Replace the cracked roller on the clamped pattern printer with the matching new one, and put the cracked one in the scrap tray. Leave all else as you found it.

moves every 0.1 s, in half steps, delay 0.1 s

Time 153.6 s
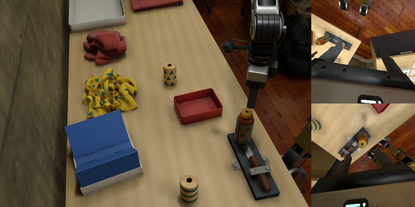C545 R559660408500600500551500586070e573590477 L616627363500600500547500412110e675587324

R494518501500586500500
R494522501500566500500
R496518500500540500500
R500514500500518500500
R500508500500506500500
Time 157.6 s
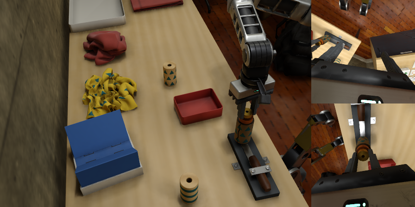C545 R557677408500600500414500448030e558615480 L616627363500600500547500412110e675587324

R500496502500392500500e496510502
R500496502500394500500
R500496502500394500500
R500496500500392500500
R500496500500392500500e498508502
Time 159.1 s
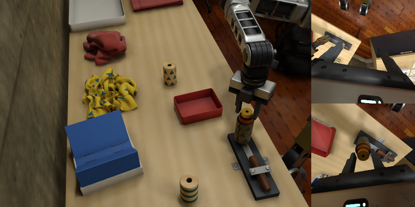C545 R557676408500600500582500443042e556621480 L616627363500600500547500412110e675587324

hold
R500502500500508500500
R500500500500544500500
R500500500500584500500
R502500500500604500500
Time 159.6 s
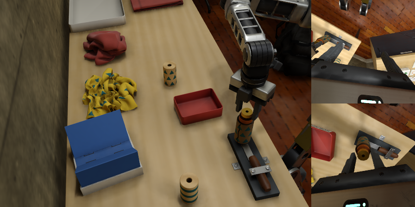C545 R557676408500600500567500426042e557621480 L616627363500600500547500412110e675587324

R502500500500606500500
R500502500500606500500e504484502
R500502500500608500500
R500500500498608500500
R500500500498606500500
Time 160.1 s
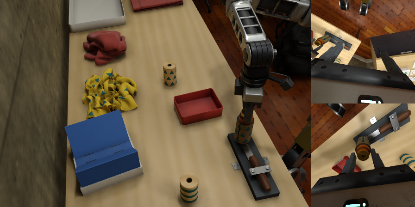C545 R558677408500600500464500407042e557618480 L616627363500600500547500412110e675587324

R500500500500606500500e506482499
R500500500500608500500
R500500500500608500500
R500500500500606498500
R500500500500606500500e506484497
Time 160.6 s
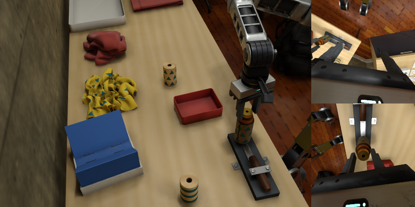C545 R558677408500600500402500480042e559614480 L616627363500600500547500412110e675587324

R500500500500608500500
R500500500500608500500e508480497
R498500500500606500500
R500500500500606500500
R500500500500606500500e510478495
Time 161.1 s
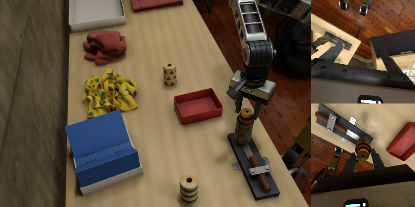C545 R557677408500600500424500565042e560610479 L616627363500600500547500412110e675587324

R500500500500608500500
R500500500500608500500
R500500500500606500500
R500500500500606500500e513474493
R500500500500606500500
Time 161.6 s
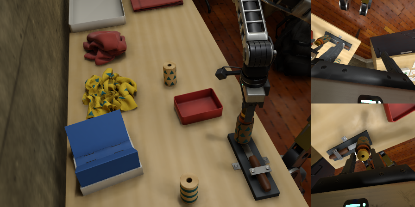C545 R557677408500600500514500599042e563605478 L616627363500600500547500412110e675587324

R500500500500606500500
R500500500500608500500
R500500500500600500500
R502500500500562500500
R500500500500522500500
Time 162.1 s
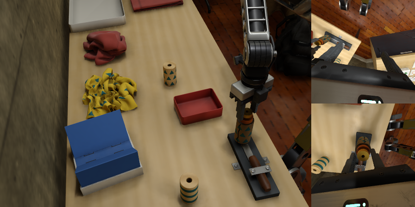C545 R557677408500600500589500546042e566598476 L616627363500600500547500412110e675587324

hold
hold
R500500500500500500460
R500500500500500500460
R500500500500500500460
R500500500500500500490
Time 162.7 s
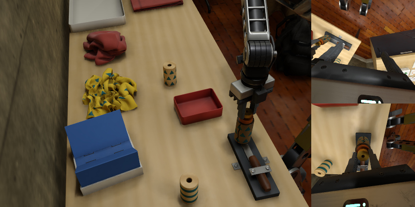C545 R557677408500600500590500543030e567598476 L616627363500600500547500412110e675587324

R500500500500492500490
R500500500500454500490
R500500500500414500500
R500500500500398500500e489520507
R500500500500394500500
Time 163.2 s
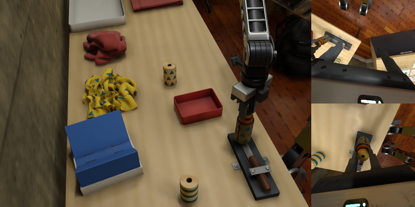C545 R557677408500600500564500577030e565601477 L616627363500600500547500412110e675587324

R500498500500392500500
R500498500500392500500
R500498500500394500500
R500498500500394500500e492516505
R500498500500392500500
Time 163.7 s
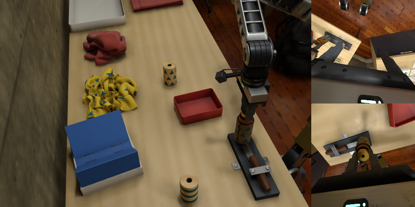C545 R557677408500600500480500598030e562607479 L616627363500600500547500412110e675587324

R500498500500392500500
R500498500500394500500
R500498500500394500500e494514503
R500498502500392500500
R500498500500392502500
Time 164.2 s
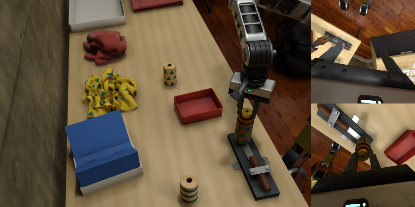C545 R557677408500600500406500535030e560611480 L616627363500600500547500412110e675588324

R500498500500394502500
R500498500500394500500e496510502
R500498500500392500500
R500496500500392500500
R500496500498394500500
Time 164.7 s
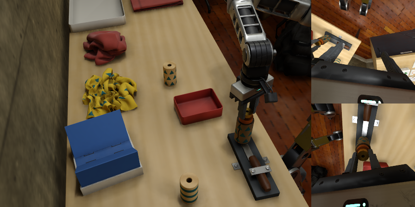C545 R557677408500600500427501432030e558617480 L616627363500600500547500412110e675587324

R500496500498394500500e496510504
R500496500500392500500
R500496500500392500500
R500496500498392500500
R500496500498392500500e498508502
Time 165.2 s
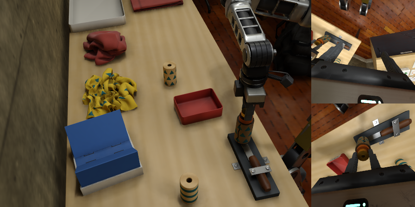C545 R557677408500600501508500400030e557620480 L616627363500600500547500412110e675587324

R500496500500394500500
R500496500500402500500
R500496500498438500500
R500496500498476500500
hold
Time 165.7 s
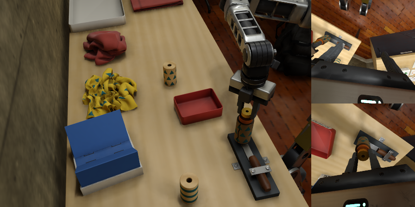C545 R557677408500600500581500442030e556622480 L616627363500600500547500412110e675587324

hold
R500496500500502500512
hold
hold
hold
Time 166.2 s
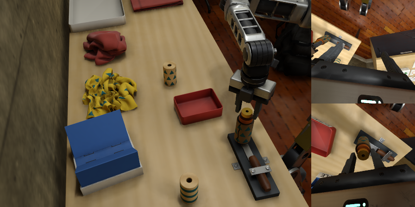C545 R557676408500600500582500443042e556622480 L616627363500600500547500412110e675587324

R502502500500506500500
R502502500500544500500
R500500500500584500500e504486502
R500500500500602500500
R500500500500606500500
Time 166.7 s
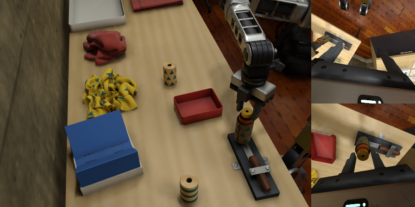C545 R557676408500600500560500420042e557621480 L616627363500600500547500412110e675587324

R500500500500608500500
R500502502500608500500e504484502
R500500500498608500500
R500500500498606500500
R500500500500606498500
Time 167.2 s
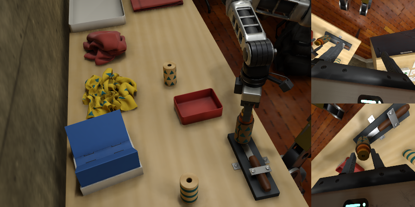C545 R557676408500600500464500407042e557617480 L616627363500600500547500412110e675587324

R500500500500608500500e506482497
R500500500500608500500
R500500500500606500500
R500502500500606500500e508480497
R500500500500608500500
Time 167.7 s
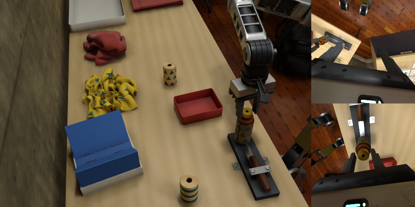C545 R557676408500600500402500480042e559614480 L616627363500600500547500412110e675587324

R500498500500608500500
R500500500500606500500
R500502500500606500500
R500500500500606500500e510478495
R500500500500608500500
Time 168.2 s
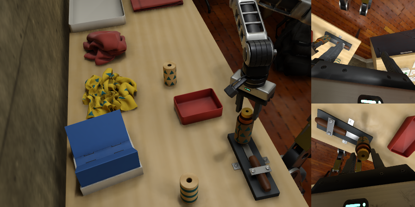C545 R557677408500600500431500572042e561609479 L616627363500600500547500412110e675587324

R500500500500608500500
R500500500500606500500
R500500500500606500500e513476493
R500500500500606500500
R500500500500606500500
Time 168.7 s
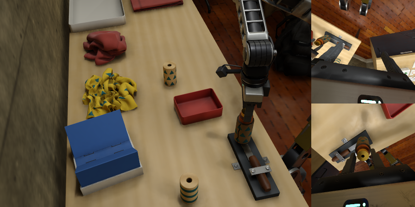C545 R557677408500600500524500597042e563603478 L616627363500600500547500412110e675588324

R500500500500608500500
R500500500500600500500
R500500500500562500500
R500500500500522500500
hold
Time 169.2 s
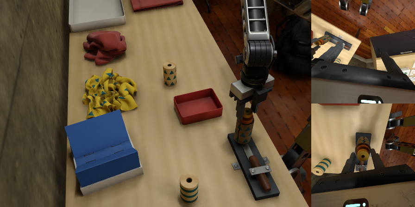C545 R557677408500600500590500544042e567598476 L616627363500600500547500412110e675588324

hold
R500500500500500500460
R500500500500500500460
R500500500500500500470
hold
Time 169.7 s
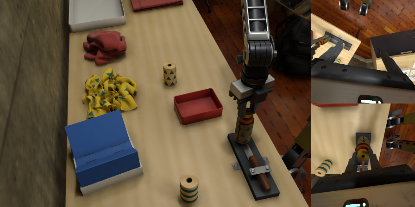C545 R557677408500600500591500543030e567598476 L616627363500600500547500412110e675588324

R500500500500492500500
R500500500500454500500e496506502
R500500500500414500500
R500500500500398500500
R500500500500394500500
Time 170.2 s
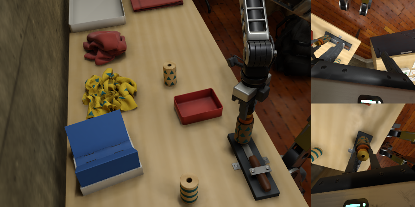C545 R557677408500600500564500577030e566600477 L616627363500600500547500412110e675588324

R500498500500392500500
R502498500500392500500
R502498500500394500500e490516505
R502498500500394500500
R500498500500392500500
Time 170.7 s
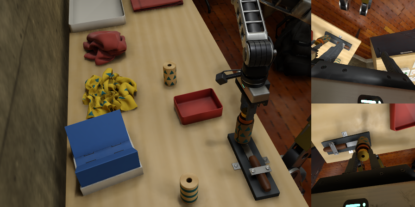C545 R557677408500600500470500595030e562606479 L616627363500600500547500412110e675587324

R500498500500392500500
R500498502500394500500e494514505
R500498502500394500500
R500498502500392500500
R500498500500392500500
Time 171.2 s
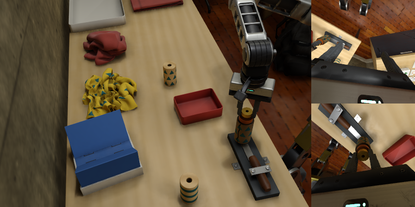C545 R557677408500600500403500526030e560611480 L616627363500600500547500412110e675587324

R500498500500394500500e496512502
R500498502500394500500
R500498502500392500500
R500498502500392500500
R500496500500394500500e496510504
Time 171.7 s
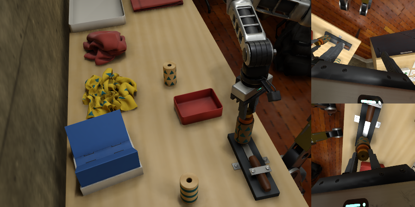C545 R557677408500600500427500432030e558616480 L616627363500600500547500412110e675588324

R500496500500394500500
R500496500500392500500
R500496500498392500500e498508500
R500496500498392500500
R500496500500394500500
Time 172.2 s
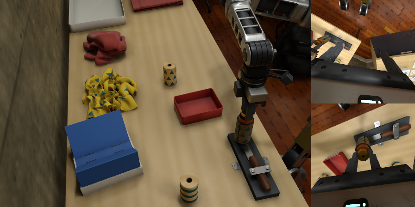C545 R557676408500600500518500402030e557619480 L616627363500600500547500412110e675587324

R500496500500394500500
R500496500500400500500
R500496500500436500500
hold
hold
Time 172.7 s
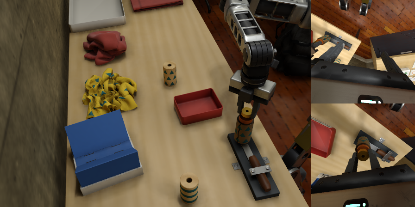C545 R557676408500600500582500443030e556623480 L616627363500600500547500412110e675587324

hold
R500496500500500500512
hold
hold
hold
R500502500500524500500e502492502
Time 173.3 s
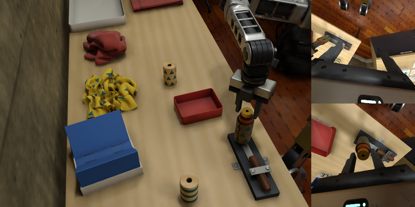C545 R557676408500600500582500443042e556623480 L616627363500600500547500412110e675587324

R502502500500566500500
R502500500500596500500
R500500502500606500500e504486502
R500500500500608500500
R500500500500608500500
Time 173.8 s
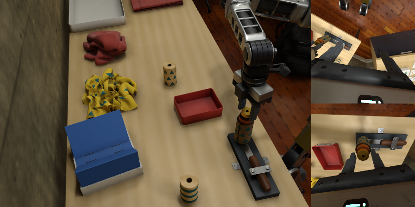C545 R557676409500600500533500406042e557620480 L616627363500600500547500412110e675588324

R500500500500606500500
R500500500498606500500e504484502
R500502500498606500500
R500500500500608500500
R500500500500608498500e506484497
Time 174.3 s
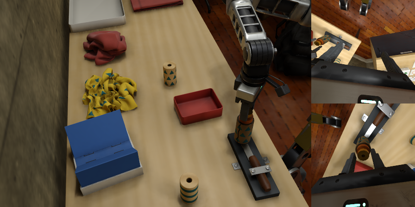C545 R557676408500600500438500421042e558617481 L616627363500600500547500412110e675587324

R500500500500606500500
R500500500500606500500
R500500500500608500500
R500500500500608500500e508480497
R500500500500606500500
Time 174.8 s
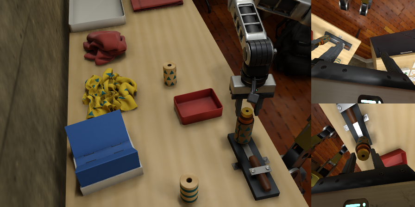C545 R557676408500600500401500511042e559613480 L616627363500600500547500412110e675587324

R500500500500606500500
R500500500500608500500
R500500500500608500500e510478495
R500500500500606500500
R500500500500606500500
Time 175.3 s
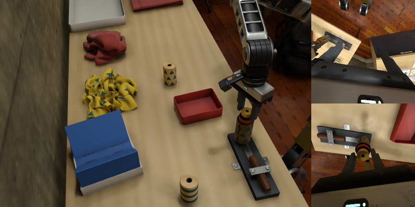C545 R557676408500600500456500590042e561608479 L616627363500600500547500412110e675587324

R500500500500606500500
R500500500500606500500e513474493
R500500500500608500500
R500500500500608500500
R500500500500606500500
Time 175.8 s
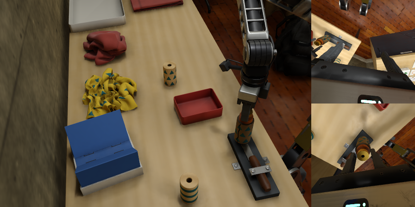C545 R557676408500600500552500585042e564602477 L616627363500600500547500412110e675587324

R500500500500582500500
R500500500500540500500
hold
hold
R500500500500500500460
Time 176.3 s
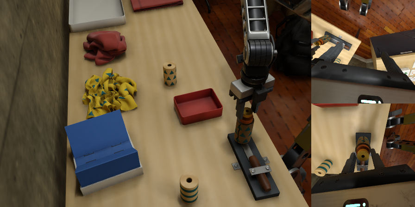C545 R557676408500600500590500543042e566598476 L616627363500600500547500412110e675587324

R500500500500500500460
R500500500500500500469
hold
R500500500500492500500
R500500500500454500500
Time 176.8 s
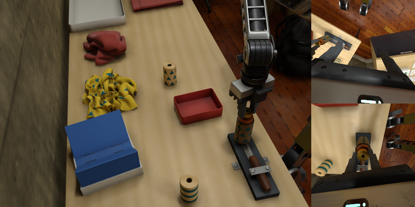C545 R557676408500600500590500543030e566598476 L616627363500600500547500412110e675587324

R500500500500414500500
R502500500500398500500e489518507
R502500500500394500500
R502500500500392500500
R502500500500392500500
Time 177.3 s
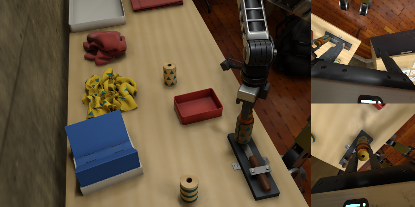C545 R557676408500600500539500592030e564603478 L616627363500600500547500412110e675587324

R502500500500394500500
R502500500500394500500e492518505
R502500500500392500500
R502500502500392500500
R502498502500394500500
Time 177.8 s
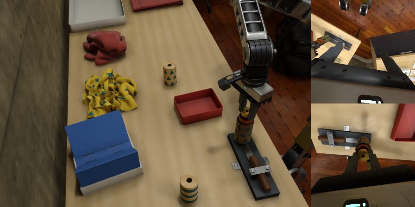C545 R557676408500600500435500576030e560610480 L616627363500600500547500412110e675588324

R502498502500394500500e494514503
R500498502500392500500
R500498502500392500500
R500498502500392500500
R500498502500394500500e496510502
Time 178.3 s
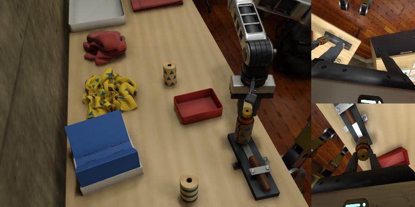C545 R557676408500600500400500496030e559614480 L616627363500600500547500412110e675587324

R500498502500394500500
R500498502500392500500
R500498502500392500500
R500498502500394500500e498508500
R500498500500394500500
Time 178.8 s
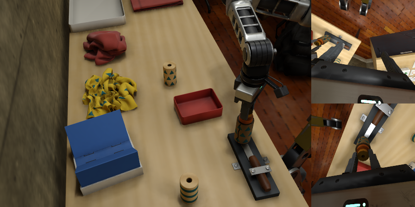C545 R557676408500600500450500413030e557618480 L616627363500600500547500412110e675587324

R500498500498392500500
R500498500498392500500
R500496500500392500500
R500496500500394500500e498506502
R500496500498400500500
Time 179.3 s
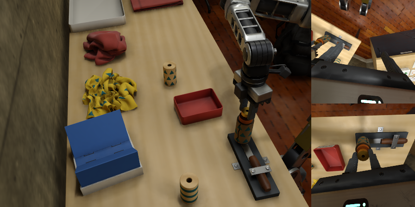C545 R557676408500600500556500417030e556622480 L616627363500600500547500412110e675587324

R500496500500438500500
R500496500500478500500
hold
hold
R500496500500500500512
